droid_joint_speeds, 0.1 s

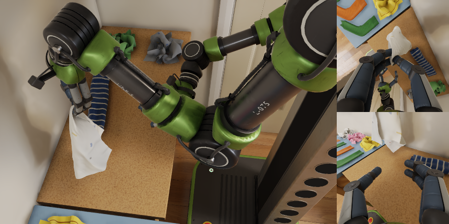R joints -11 -25 92 82 -65 -6, 379 -4 882, 74 57 -34, 62 -78 3, 50, tips 0 -34 146, 12 33 147, -12 33 147. L joints -14 11 120 7 -98 155, 511 125 1087, -2 20 -98, 78 -61 -14, 0, tips 0 4 146, 12 -6 147, -12 -5 147. Torso joints 744. Base. Camera 223 535 1697, 10 -56 -82, -99 -14 -3

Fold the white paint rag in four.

[0.29, 0.23, -0.05, -0.21, -0.57, 0.17, 0.67, 0.000, -0.010, -0.010, 0.000, 0.010, -0.010, 0.000, 0.010, -0.010, 0.00, 0.00, -0.01, 0.00, 0.00, 0.00, 1.00, 0.000, 0.000, 0.000, 0.000, 0.000, 0.000, 0.000, 0.000, 0.000, 0.000, 0.000, 0.000, 0.00]
